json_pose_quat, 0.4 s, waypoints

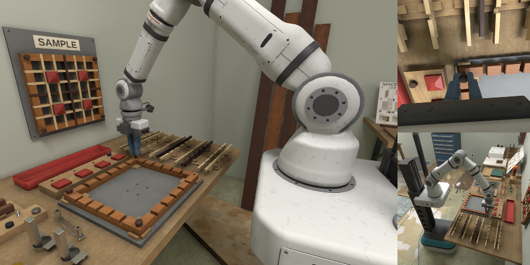R 614 -102 57, 0 0 -100, -99 14 0, 14. Base. Camera 163 481 361, 31 -90 -31, -94 -33 1
{"arm": {"position": [0.614, -0.102, 0.057], "rotation": [0.001, 0.655, -0.755, 0.000], "gripper": 0.014}, "base": [0.000, 0.000, 0.000]}

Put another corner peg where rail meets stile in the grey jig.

{"arm": {"position": [0.614, -0.102, 0.049], "gripper": 0.000}}
